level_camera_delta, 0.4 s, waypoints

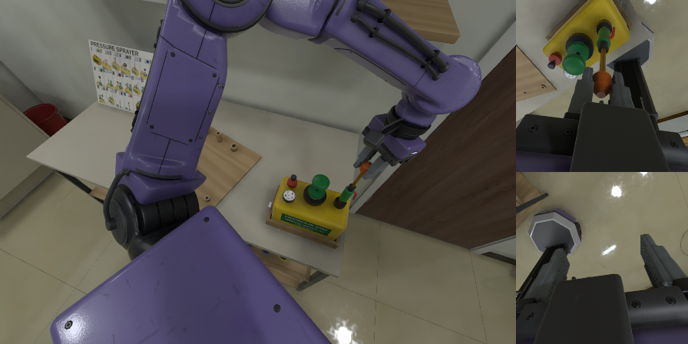R 653 281 -249, 0 100 0, 67 0 -74, 94. L 251 399 281, -12 99 -4, 36 0 -93, 24. Base. Head 48 56. Camera 746, 0 83 56, 100 0 0

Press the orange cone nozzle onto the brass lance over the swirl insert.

R502501502500500500500 L502505502500500500489 B500500500
